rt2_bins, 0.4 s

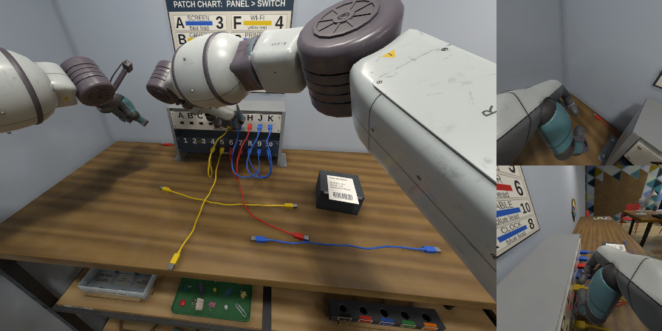R 935 -1 176, 52 -20 -83, -33 -94 2, 1, tips 20 42 133, 27 71 137, 9 56 79. L 975 320 188, 43 -37 -83, -65 -76 0, 14, tips 24 -34 133, 26 -82 135, 9 -54 93. Base. Head -5 34. Camera 260 -7 460, 83 -7 -56, -9 -100 0

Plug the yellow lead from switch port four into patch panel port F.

0 120 130 133 128 128 128 251 122 110 137 124 147 140 128 128 128 128 128 128 128 128 128 225 128 128 128 128 128 128 128 128 128 128 128 128 128 128
